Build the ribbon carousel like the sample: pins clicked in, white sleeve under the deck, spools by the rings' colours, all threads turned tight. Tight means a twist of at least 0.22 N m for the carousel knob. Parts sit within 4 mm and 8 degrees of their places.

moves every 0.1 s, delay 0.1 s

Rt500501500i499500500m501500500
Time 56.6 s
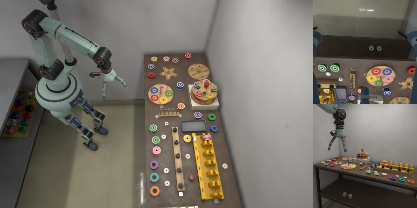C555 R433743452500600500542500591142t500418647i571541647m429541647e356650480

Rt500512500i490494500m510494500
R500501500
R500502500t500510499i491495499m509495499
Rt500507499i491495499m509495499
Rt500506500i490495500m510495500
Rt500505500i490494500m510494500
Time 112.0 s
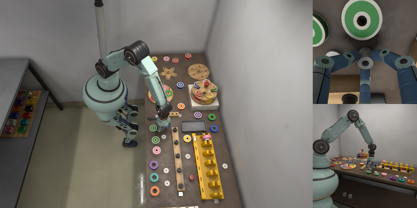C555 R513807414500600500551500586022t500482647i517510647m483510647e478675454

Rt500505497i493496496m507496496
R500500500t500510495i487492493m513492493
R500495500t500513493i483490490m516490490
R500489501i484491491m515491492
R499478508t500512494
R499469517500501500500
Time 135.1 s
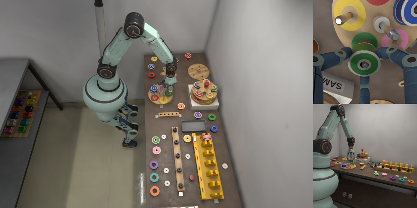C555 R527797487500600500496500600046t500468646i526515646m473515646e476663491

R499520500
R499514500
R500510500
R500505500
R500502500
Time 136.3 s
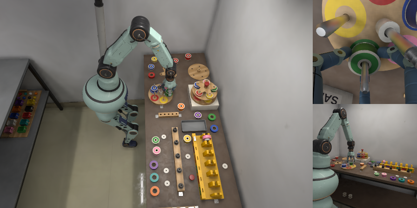C555 R526804487500600500496500600051t500466646i528517647m471516646e481667491

hold
R500499500i503502500
R500495500i503501500m498501500
R500488500t500499500m499501500
R500477500
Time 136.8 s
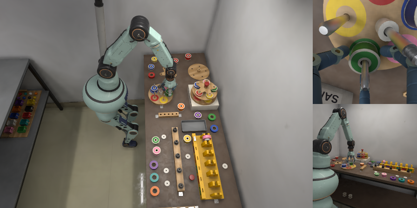C555 R527801487501600500496500600058t500463646i532519647m468518646e479665491

R500468500
R500465499
R501467495
R506476481500497500500
R511485466500495500500i499500500m501500500
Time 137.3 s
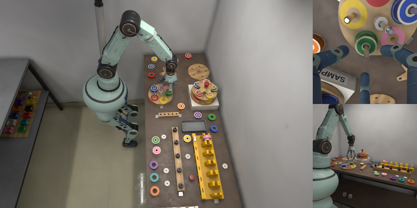C555 R527785483501600500494500600059t500462646i533519647m468519646e468658490

R514495454500495501500t500501500
R515502449500494501500
R515504447500493500500
R515504447499493499500
R515504446499494500500
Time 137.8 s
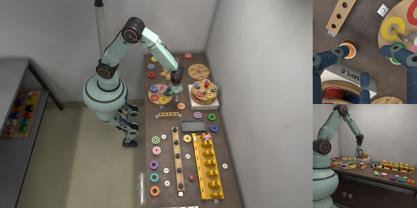C555 R535784456500600500482500598058t500463646i532519647m468519646e475663479

R515504447499494500500
R516504447499493499500
R516504447499493499500
R515504446500494500500
R515504447500494500500
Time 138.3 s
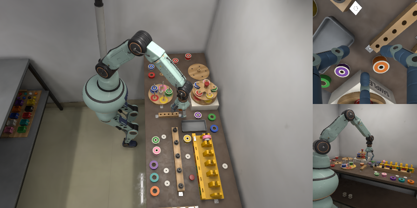C555 R544787426500600501470499596058t500463646i532519647m468519646e483674464

R515504448499493500500
R515503448499493499500
R514504452499494499500
R513506457499495500500
R510510467499496500500
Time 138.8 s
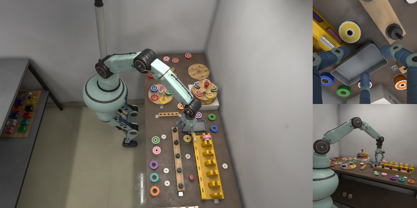C555 R552789399499600500459500591058t500463646i532519647m468519646e490691449

R506512479
R503509490500499499500
R501506498
hold
hold
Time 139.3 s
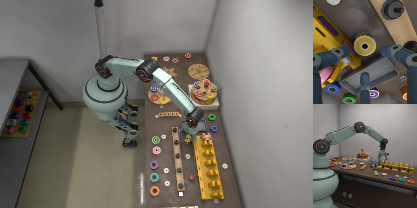C555 R553793393500600500457500590058t500463646i532519647m468519646e491697445

hold
R500505500
R500510500
R501514500500501500500
R501517500
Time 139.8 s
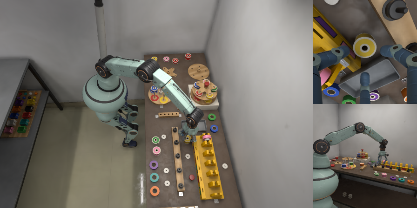C555 R553797393500600500458500591058t500463646i532519647m468519646e492699444

R500519500
R500518500
R500515500
R500511500
R500508500
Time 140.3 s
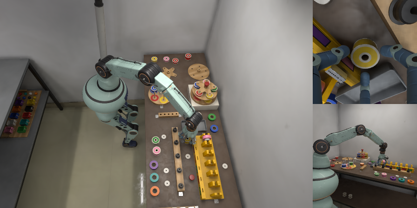C555 R553806393500600500458500591058t500463646i532519647m468519646e494703443

R500506500
hold
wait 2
R500501500t500504500i496497500m504497500
R500502500
R500502500t500504500i495497500m504498500
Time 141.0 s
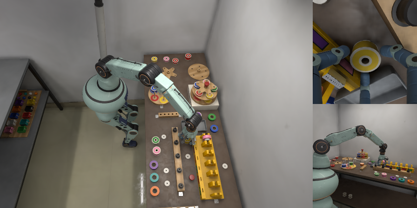C555 R553808393500600500458500591054t500465646i530517647m470517646e494704443

Rt500504500i495497500m504498500
Rt500499500i500500499m504498500
Rt500501500i497498499m502499500
Rt500507498i490494496m508495497
Rt500513496i483491494m514492494
Rt500514495i482490493m516491493
R500495500t500513496
R500489500
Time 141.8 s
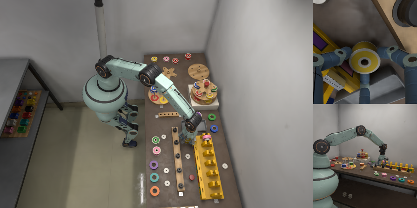C555 R553808393500600500458500591046t500468646i527515646m474515646e494704443

R500479500
R499471502
R495469510500502500500
R490473521500505500500
R485479534500508500500
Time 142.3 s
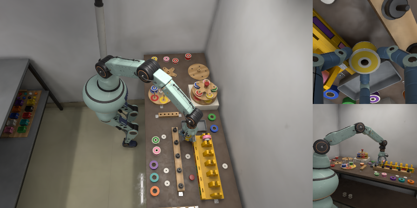C555 R552795396500600500460500592046t500468646i527515646m474515646e490692448

R480486542500510501500
R478488546500511501500
R478489547500511501500
R478490547500511501500
R478490547501512500500
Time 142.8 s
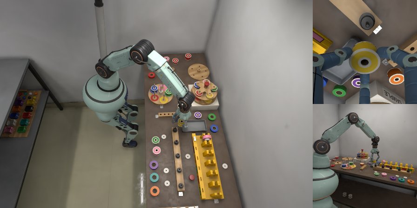C555 R541787420500600499479501598046t500469646i527515646m474515646e481673464

R479490546501511500500
R479490547501511501500
R479490546501511501500
R478490546501511501500
R478490546500511501500
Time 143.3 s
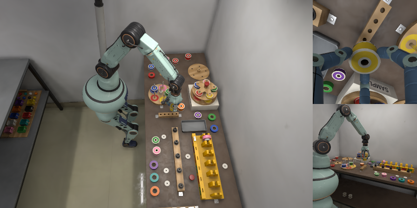C555 R529781446501600499500501600046t500469646i527515646m474515646e469660478

R479490546500511500500
R481492543501510500500
R483495538501509501500
R488501527501507501500
R493506517501504500500
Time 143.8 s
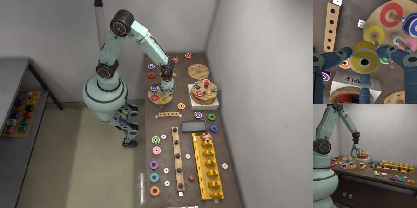C555 R518778469500600499519501598046t500469646i527515646m474515646e458654487

R496507509501502500500
R499506502
hold
hold
hold
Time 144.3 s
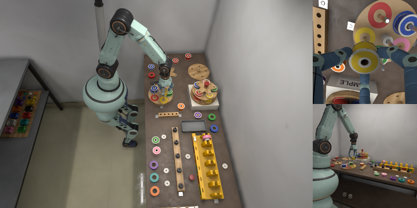C555 R517780472500600500522500598046t500469646i527515646m474515646e459654488

R500503500
R500507500
R501509500
R500510500
R500512500
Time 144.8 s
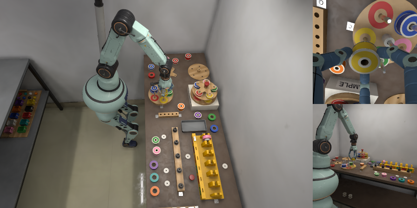C555 R517784472500600500522500598046t500469646i527515646m474515646e461655487

R500514500
R500519500
R500524500
R500526500i484491494
R500524500
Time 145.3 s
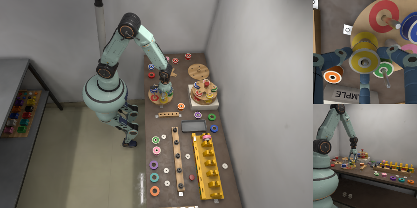C555 R517795472500600500522500598046t500469646i527515646m474515646e470660485

R499520500
R499514500
R500509500
R500505500
R500502500
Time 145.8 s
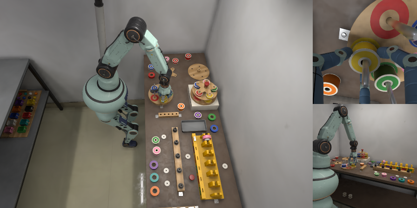C555 R517803472500600500522500598046t500469646i527515646m474515646e476664484

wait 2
Rt500509497i488493496m512493495
R500499500t500503499i496498499m504498499
Rt500499500i501501500m499501500
Rt500497500i503502500m497501500
Rt500495500i504502500m496502500
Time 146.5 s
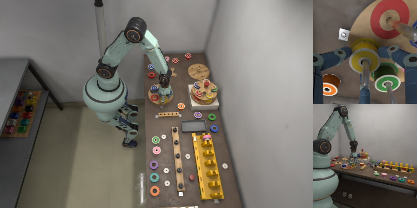C555 R517802472500600500522500598050t500467646i529516647m472516646e476663484

hold
Rt500498500i503502500m497502500
R500499500t500499500
R500495500m498501500
R500490500
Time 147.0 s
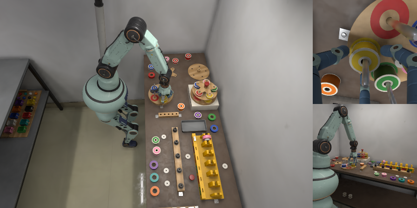C555 R517801472500600500522500598059t500463646i533519647m468518646e475663484

R500480500
R500471500
R499468499
R499469496
R498476483500501501500
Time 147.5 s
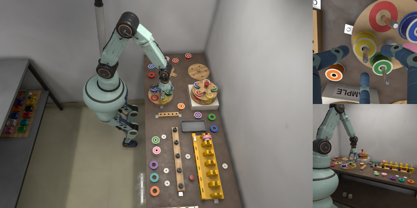C555 R516787471501600500522500598059t500462646i533519647m467519646e463656486

R496485469500502501500t500499500i501501500m499501500
R494495458500503500500
R493501451500504500500
R493503448499504500500
R493504449499503500500
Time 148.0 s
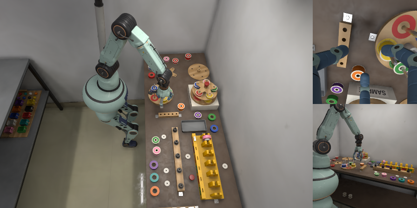C555 R513784448500600500528500596061t500462646i534520647m466519646e463657479

R493504449499503500500
R492503448499504500500
R492503450500504500500
R493504449500504500500
R493504449499504500500
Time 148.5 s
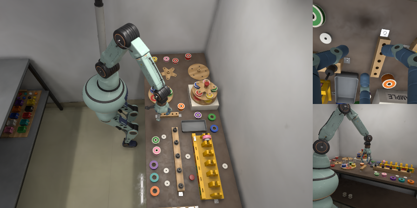C555 R509785420500600501534499594062t500462646i534520647m466519646e466662465

R493503449499503500500
R492503450499503500500
R492504449499504500500
R493504449499504500500
R493503450499503500500
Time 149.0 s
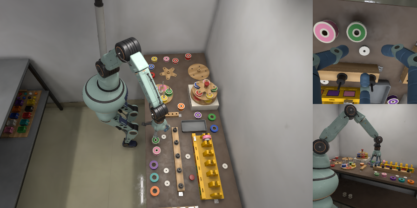C555 R505787392500600501541499591062t500462646i534520647m466519646e468670449

R493504455499503500500
R494506460499503500500
R496509472
R498511483499501500500
R500509493
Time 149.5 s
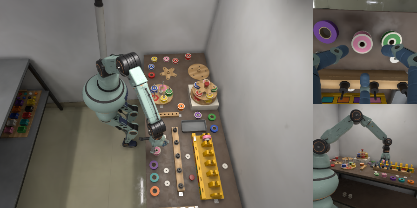C555 R502791373500600500544500590062t500462646i534520647m466519646e468680437

R500506499
hold
hold
hold
R500505500
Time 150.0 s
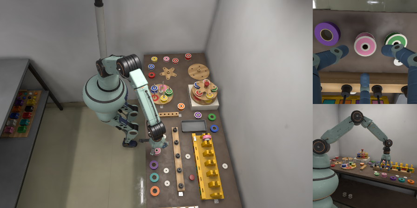C555 R502793373500600500544500590062t500462646i534520647m466519646e468680437

R500512500
R500521500
R499529501
R499528500
R500522500
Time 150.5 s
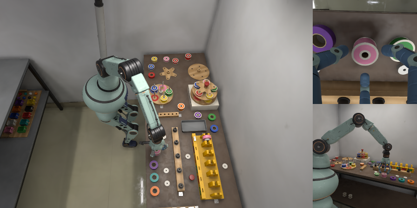C555 R502805373500600500544500590062t500462646i534520647m466519646e471686433

R500513500
R500507500
R500503500
hold
hold
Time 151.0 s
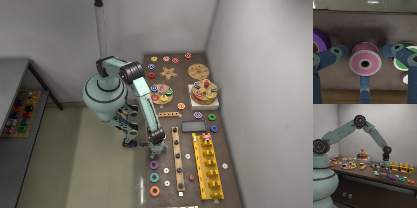C555 R502809373500600500544500590062t500462646i534520647m466519646e472688432

hold
Rt500504500i496497500m504498500
R500501500
Rt500504500i496498500m504498500
Rt500504500i496498500m504498500
Rt500504500i496498500m504498500
Rt500504500i496498500m504498500
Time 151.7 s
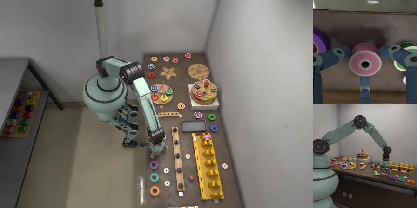C555 R502809373500600500544500590050t500467646i529517647m471517646e472688431

Rt500500501i499499500m501499500
Rt500504499i493496498m507496498
R500499500t500510497i486492495m513492495
R500495500t500513495i483490493m517490493
R500489501i484491493
R500478506500501500500
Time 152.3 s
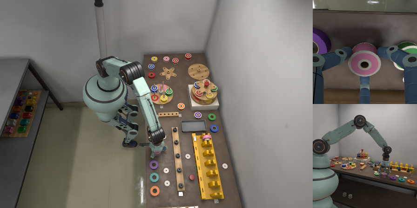C555 R502807373500600500544500590046t500469646i527515646m473515646e471687432

R501469514m516491494
R503469527500502500500
R505473540501503501500i485492494
R506481548501503501500
R505487551500503500500
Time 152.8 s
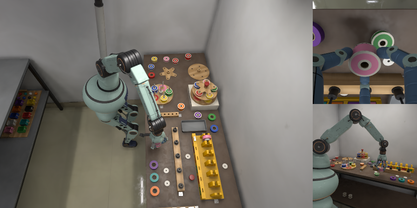C555 R503793387500600499548501588046t500469646i526515646m473515646e469673447

R505490552500503500500
R506491552501504500500
R506491552501504500500
R506491552501503500500
R505492552501503501500
